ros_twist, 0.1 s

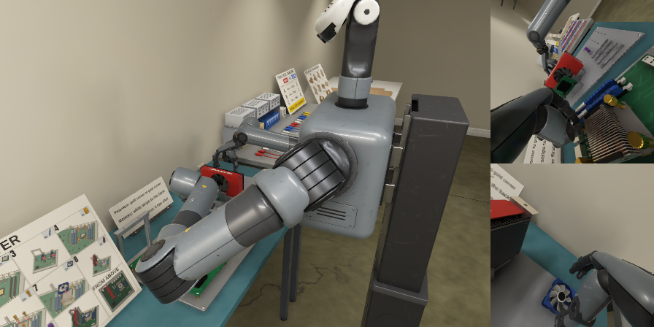R 584 -441 55, 0 1 -100, 100 -5 0, 76, tips 17 0 123, 28 93 125, 6 93 125, -13 41 67. L 512 -48 81, 34 -2 -94, -13 99 -7, 0, tips 23 -39 123, 25 -59 125, 6 -50 122, -13 -42 57. Base. Camera -32 741 702, 37 -83 -43, -91 -41 0

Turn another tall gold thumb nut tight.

right_twist: {linear: {x: 0.000, y: 0.000, z: 0.000}, angular: {x: 0.00, y: 0.00, z: 0.00}}
right_gripper: {position: 0.076}
right_thumb: {thumb_x: 0.000, thumb_y: 0.000, thumb_z: 0.000}
right_index: {index_x: 0.000, index_y: 0.000, index_z: 0.000}
right_middle: {middle_x: 0.000, middle_y: 0.000, middle_z: 0.000}
right_ring: {ring_x: 0.000, ring_y: 0.000, ring_z: 0.000}
left_twist: {linear: {x: 0.011, y: 0.016, z: 0.001}, angular: {x: -0.01, y: 0.00, z: -1.22}}
left_gripper: {position: 0.000}
left_thumb: {thumb_x: 0.000, thumb_y: 0.000, thumb_z: 0.000}
left_index: {index_x: 0.000, index_y: 0.000, index_z: 0.000}
left_middle: {middle_x: 0.000, middle_y: 0.000, middle_z: 0.000}
left_ring: {ring_x: 0.000, ring_y: 0.000, ring_z: 0.000}
cmd_vel: {linear: {x: 0.000, y: 0.000}, angular: {z: 0.00}}
